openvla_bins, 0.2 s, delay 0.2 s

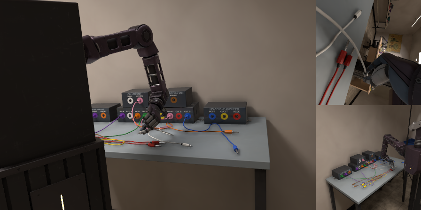R -55 103 1037, -65 73 -20, 42 14 -90, 1, tips 8 30 104, 14 49 106, 5 38 53, -9 36 47, -18 35 43. Base. Camera 363, -8 -98 -19

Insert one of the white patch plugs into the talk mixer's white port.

115 126 144 130 156 134 0 128 128 128 128 129 129 128 128 128 128 128 128 129 127 128 128 128 128
